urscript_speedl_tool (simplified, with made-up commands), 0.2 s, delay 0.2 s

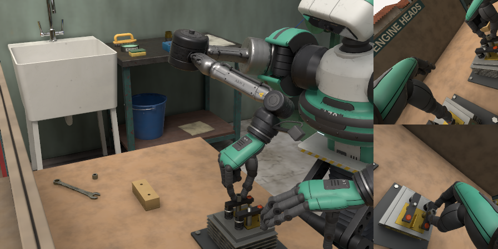R 107 529 865, 0 100 -1, -94 0 -35, 3, tips 15 33 124, 16 57 126, 6 45 63, -10 42 56, -22 42 51. L 188 476 653, -35 94 5, 91 35 -22, 96, tips 15 12 123, 21 -106 124, 4 -106 125, -13 -107 122, -28 -104 102. Base. Camera 1441, -1 38 92, 100 2 0

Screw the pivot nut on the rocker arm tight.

right: speedl(in_tool([-0.002, 0.004, -0.003, 0.00, 0.03, 1.89]), a=5)
right: rq_move(255)
right: set_thumb([-0.002, -0.022, 0.009])
right: set_index([-0.001, 0.022, 0.011])
right: set_middle([0.000, 0.000, 0.000])
right: set_ring([0.000, 0.000, 0.000])
right: set_little([0.000, 0.000, 0.000])
left: speedl(in_tool([0.000, 0.000, 0.000, 0.00, 0.00, 0.00]), a=5)
left: rq_move(0)
left: set_thumb([0.000, 0.000, 0.000])
left: set_index([0.000, 0.000, 0.000])
left: set_middle([0.000, 0.000, 0.000])
left: set_ring([0.000, 0.000, 0.000])
left: set_little([0.000, 0.000, 0.000])
set_base([0.000, 0.000, 0.00])
